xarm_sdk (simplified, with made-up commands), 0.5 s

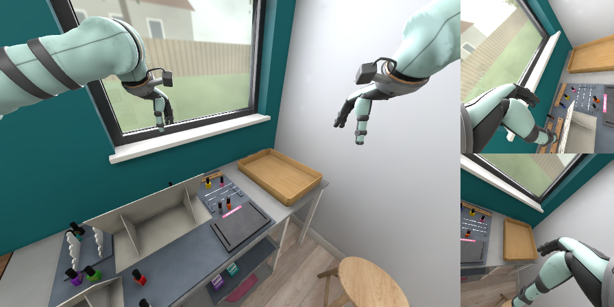R 493 -200 558, 0 0 -100, 100 0 0, 81, tips 13 -10 103, 18 89 104, 3 90 105. L 503 266 548, 1 -2 -100, -98 -21 -1, 58, tips 13 -4 104, 18 -74 105, 3 -75 105. Base. Head 9 27. Camera 119 16 697, 85 14 -51, 16 -99 -1
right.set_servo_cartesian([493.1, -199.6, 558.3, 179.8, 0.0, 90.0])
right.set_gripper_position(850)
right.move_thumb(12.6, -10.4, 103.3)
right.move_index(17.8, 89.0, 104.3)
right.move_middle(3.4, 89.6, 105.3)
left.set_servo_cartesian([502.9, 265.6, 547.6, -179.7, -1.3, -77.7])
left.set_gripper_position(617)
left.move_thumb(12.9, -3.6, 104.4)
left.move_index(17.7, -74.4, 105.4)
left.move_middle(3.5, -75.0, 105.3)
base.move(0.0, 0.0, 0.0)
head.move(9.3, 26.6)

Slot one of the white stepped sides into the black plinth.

right.set_servo_cartesian([494.9, -200.2, 557.4, 179.9, 0.0, 90.0])
left.set_servo_cartesian([477.0, 355.8, 466.5, -180.0, -3.3, -54.5])
left.set_gripper_position(288)
left.move_thumb(12.8, -18.2, 103.6)
left.move_index(17.7, -60.8, 104.5)
left.move_middle(3.5, -61.9, 104.3)
